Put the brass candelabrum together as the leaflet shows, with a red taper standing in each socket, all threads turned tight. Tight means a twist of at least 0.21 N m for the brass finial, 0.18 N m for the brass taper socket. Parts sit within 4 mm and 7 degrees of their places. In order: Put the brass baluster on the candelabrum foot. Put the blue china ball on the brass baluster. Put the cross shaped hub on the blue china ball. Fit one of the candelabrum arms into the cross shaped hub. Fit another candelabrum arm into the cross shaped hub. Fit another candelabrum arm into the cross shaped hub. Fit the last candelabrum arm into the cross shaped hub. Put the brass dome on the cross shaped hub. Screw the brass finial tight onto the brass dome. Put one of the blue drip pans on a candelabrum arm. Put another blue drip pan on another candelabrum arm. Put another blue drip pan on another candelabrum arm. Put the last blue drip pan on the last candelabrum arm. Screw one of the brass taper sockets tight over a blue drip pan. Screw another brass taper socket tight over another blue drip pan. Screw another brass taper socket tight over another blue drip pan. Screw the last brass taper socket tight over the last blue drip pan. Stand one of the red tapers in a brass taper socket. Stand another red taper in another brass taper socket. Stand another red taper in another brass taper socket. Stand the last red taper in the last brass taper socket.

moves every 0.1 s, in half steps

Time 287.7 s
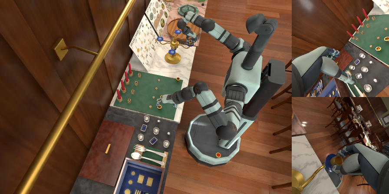C555 R579778578500600499600500500028t513518604i520558606m505558605r492534555e593706534 L521744406501600499594499465081t513510603i518411604m503411605r489410602e585712352

R504500502500504500500t500501500i500499500m500499500
R504500502500526500500t501511497i499494498m500495498r500500499
R504502502502552500500t502523493i498489496m500490495r500500497
R504500502500578502500t504530489i498485495m499486494
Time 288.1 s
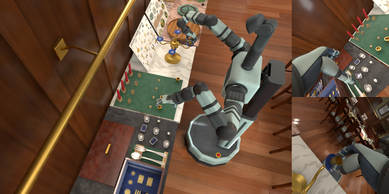C555 R579778578500600500598500480024t512520604i520557605m505557605r492534554e599703544 L521745406501600499594499465081t513510603i518411604m503411605r489410602e585711352

R504498500500596502500t504526491i498487496m499488495
R504498500500582500500t505528489i498486495m499487494r500500498
R502498500500556500500r500500498
R502498498500540500500i499485495r500500498
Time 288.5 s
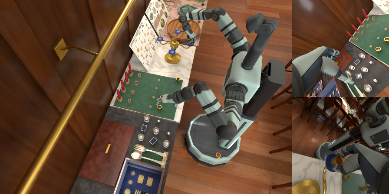C555 R579778578500600500571500430023t511521604i519557605m504557605r492534551e613702559 L521744406501600499594499465081t513510603i518411604m503411605r489410602e585712352

R502498498500536500500t505525491i499486496m500488495r500500498
R504498498500536502500t504519494i499490497m500491497r500500498
R504498500500540502500r500501498
R504498500500566500500i498489497r500501498
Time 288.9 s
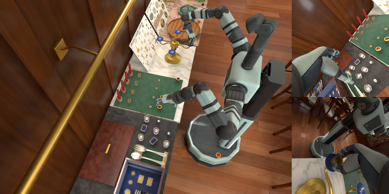C555 R579777578500600500548500412024t513521604i520557605m504557605r492534549e619701563 L521744406501600499594499465081t513510603i518411604m503411605r489410602e585711352

R504498500500596500500t503521493m500490496
R504498500500608502500t503524492i498487496m500488496r500501499
R504498500500612502500t504527490i498485495m500487495
R502498498500612500500i498484495e588466501
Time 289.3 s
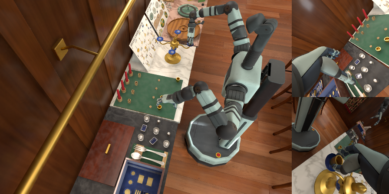C555 R579777578500600500472500404023t512521604i520557605m504557605r492536547e636696567 L521744406501600499594499465081t513510603i518411604m503411605r489410602e585712352

R502498498500612500500m500486494
R502498498502612500500m500487494
R502498498502612500500
R502498500502612500500e514450446
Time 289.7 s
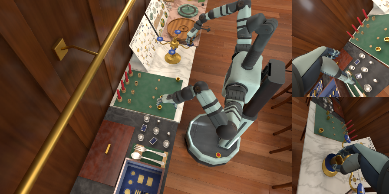C555 R579777578501600500409501458023t513521604i521556605m504556605r492536547e652688564 L521744406501600499594499465081t513510603i518411604m503411605r489410602e584711352

R504498500502612500500e453430410
R504498500502614500500e417432391
R502498498500612500500
R504498500500596502500
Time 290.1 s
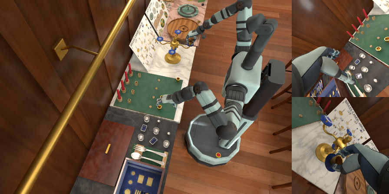C555 R579777578501600499408501540023t513521604i521556605m504556605r492536547e640675544 L521745406501600499594499465081t513510603i518411604m503411605r489410602e584711352

R504498500502574502500
R504498502502544500500
hold
hold
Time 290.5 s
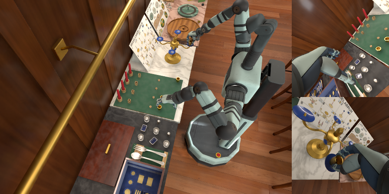C555 R579778578500600500428500570023t513521604i521557605m504556605r492536547e633674535 L521745406501600499594499465081t513510603i518411604m503411605r489410602e584711352

hold
R504498500500508500500t503529488i497484494m500486494
R504498500500518500500t503530487i497483494
R502498500500526500500t503531487
